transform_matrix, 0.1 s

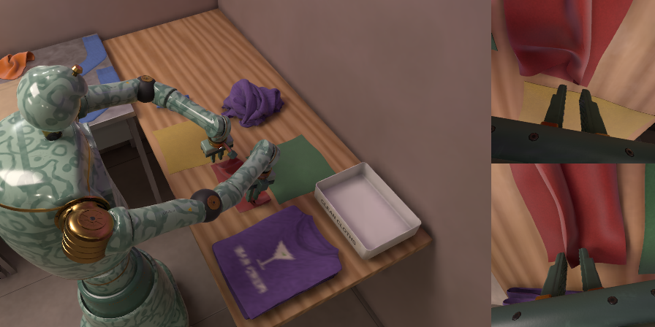R 550 -86 840, -27 -1 -96, 96 1 -27, 19. L 514 138 845, -3 21 -98, -100 -3 2, 20. Base. Camera 198 -813 1984, 27 58 -77, 89 -45 -3
right matrix: -0.015 0.964 -0.267 0.550 1.000 0.014 -0.005 -0.086 -0.002 -0.267 -0.964 0.840; gripper: 0.019
left matrix: 0.022 -0.999 -0.025 0.514 -0.977 -0.027 0.213 0.138 -0.213 0.020 -0.977 0.845; gripper: 0.020
base: 0.000 0.000 0.000

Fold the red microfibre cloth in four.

right matrix: -0.015 0.959 -0.284 0.549 1.000 0.013 -0.008 -0.086 -0.004 -0.284 -0.959 0.841; gripper: 0.026
left matrix: 0.019 -0.997 -0.072 0.512 -0.978 -0.033 0.206 0.137 -0.208 0.067 -0.976 0.845; gripper: 0.025
